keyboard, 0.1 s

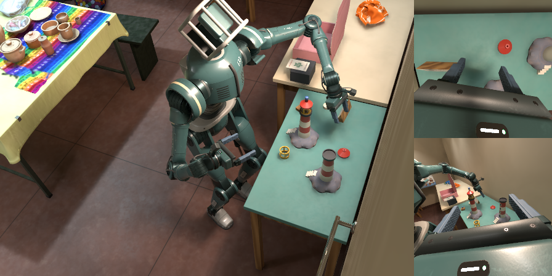R -25 1310 1030, 85 8 52, 53 -11 -84, 110. L 441 1557 1354, 27 93 -24, -66 0 -75, 76. Base. Camera 1713, -10 77 63, 99 13 0

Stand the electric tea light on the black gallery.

L> f10 w22 q2
